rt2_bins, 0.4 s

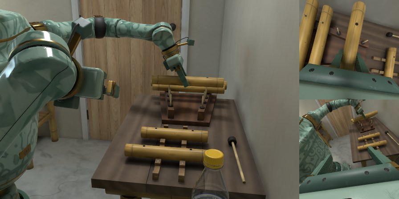R 418 -161 1101, -7 90 -44, 100 3 -9, 110. L 606 437 941, 47 -1 -88, 0 -100 1, 37. Base. Camera 622 -696 1287, -13 93 -35, 99 14 0

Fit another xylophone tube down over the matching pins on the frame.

0 128 128 128 128 128 128 0 130 141 126 128 128 128 192 128 128 128
